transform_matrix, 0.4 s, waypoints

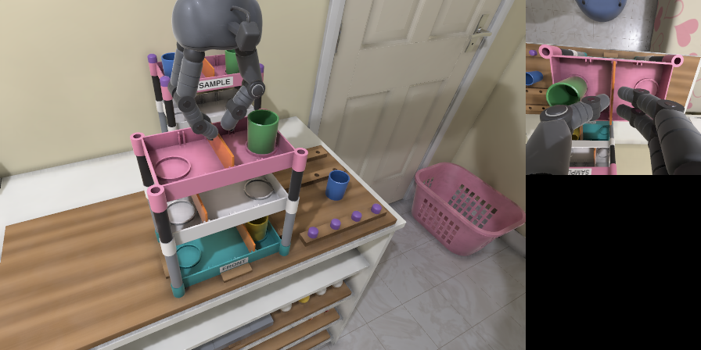R 696 -149 329, 2 5 -100, 36 93 5, 11, tips 0 -17 176, 15 16 178, -15 16 178. Base. Camera 383 116 577, 48 -58 -66, -74 -67 6
matrix: -0.933 0.359 0.020 0.696 0.360 0.932 0.046 -0.149 -0.002 0.050 -0.999 0.329; gripper: 0.011; thumb: 0.000 -0.017 0.176; index: 0.015 0.016 0.178; middle: -0.015 0.016 0.178
base: 0.000 0.000 0.000

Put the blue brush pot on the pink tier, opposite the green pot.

matrix: -0.933 0.359 0.018 0.695 0.360 0.932 0.037 -0.163 -0.004 0.041 -0.999 0.359; gripper: 0.050; thumb: 0.000 -0.039 0.176; index: 0.015 0.038 0.178; middle: -0.015 0.038 0.178
base: 0.000 0.000 0.001
